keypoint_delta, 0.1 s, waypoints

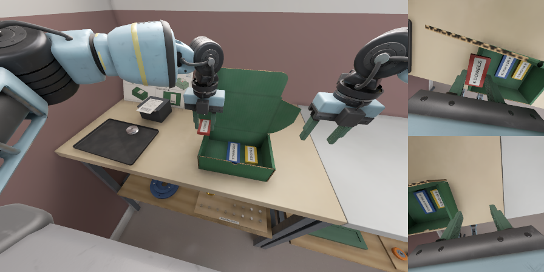R 322 274 270, 1 100 0, 98 -1 -21, 62. L 2 300 350, 0 100 -1, 99 0 -16, 41. Base. Head 12 45. Camera 435, 0 71 71, 100 0 0

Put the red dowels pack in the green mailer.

R499500499502501502502500503 L551538507492500501510501501 B500500500 E497500
